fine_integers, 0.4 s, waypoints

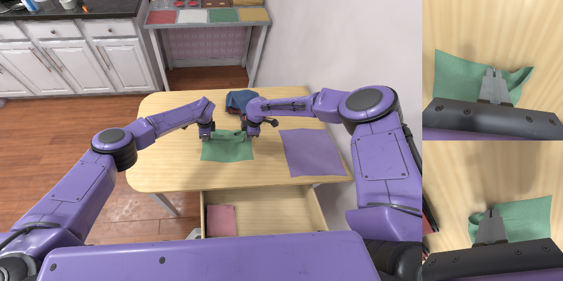R 563 -205 823, 0 0 -100, -100 1 0, 2. L 569 0 822, -1 0 -100, 100 -1 -1, 3. Base. Head -3 58. Camera 120 -4 1523, 53 -3 -85, -5 -100 0
56270,-20500,82301,-22038,22324,-7,230,56854,36,82195,-22232,-22106,40,253,0,0,0,-540,10116

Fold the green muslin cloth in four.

55991,-20508,87525,-21856,22500,-15,45,56603,162,87596,-22469,-21955,-52,211,1,1,0,-537,10112
